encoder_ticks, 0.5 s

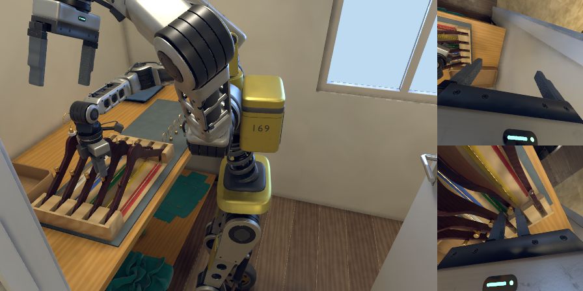R joints 82 1 -88 79 82 -91 25, 423 68 549, -1 0 -100, -80 60 1, 21. L joints 4 142 39 100 129 -110 21, 302 305 957, 19 35 -92, 12 92 37, 110. Torso joints 468. Base. Camera -26 798 1166, 8 -83 -56, -99 -10 0
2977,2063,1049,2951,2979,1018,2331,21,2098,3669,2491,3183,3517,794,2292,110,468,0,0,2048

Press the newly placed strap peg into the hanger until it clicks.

2970,2063,1045,2949,2973,1024,2330,0,2098,3669,2491,3183,3517,794,2292,110,468,0,0,2048
